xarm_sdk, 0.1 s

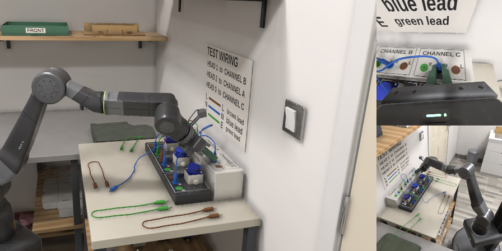R 556 -562 119, 68 -31 -66, -42 -91 0, 12. Base. Camera -481 -1269 636, 75 59 -31, 63 -78 4
arm.set_servo_cartesian([556.0, -562.0, 118.8, -179.8, -48.6, -24.9])
arm.set_gripper_position(89)
base.move(0.0, 0.0, 0.0)

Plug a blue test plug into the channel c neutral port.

arm.set_servo_cartesian([557.1, -562.1, 116.9, -179.3, -47.4, -25.2])
arm.set_gripper_position(182)
base.move(-0.1, 0.0, 0.0)
